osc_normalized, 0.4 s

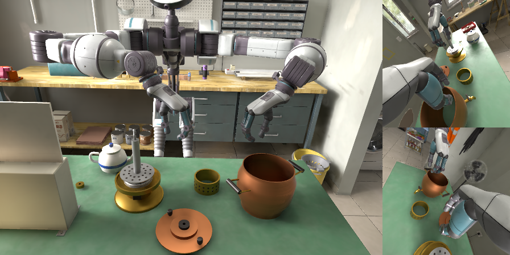R 719 42 1082, 3 0 -100, 52 85 2, 41, tips 21 27 153, 30 88 154, 6 89 154. L 702 330 1066, 0 -1 -100, -39 92 -1, 30, tips 22 -33 153, 30 -83 154, 6 -83 154. Base. Camera 1518 78 1482, -90 2 -43, 1 100 2

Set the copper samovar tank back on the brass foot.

[0.080, 0.578, -0.095, -0.010, 0.013, 0.432, 0.31, 0.000, 0.000, 0.000, 0.000, 0.000, 0.000, 0.000, 0.000, 0.000, 0.208, 0.470, -0.075, 0.006, -0.002, -0.216, 0.49, 0.000, 0.000, 0.000, 0.000, 0.000, 0.000, 0.000, 0.000, 0.000, 0.000, 0.000, 0.000]
